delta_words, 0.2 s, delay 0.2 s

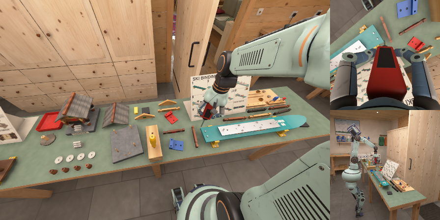R 207 442 334, -1 100 0, -61 -1 79, 39, tips 0 -28 145, 24 16 146, -21 13 145. Base. Head -9 52. Camera 678, 0 78 62, 100 0 0

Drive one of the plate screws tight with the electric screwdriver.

R right 101 up 2 away 10 tipnear 1 cw 13 close 15t500541473i453468452m544475457 B500500500
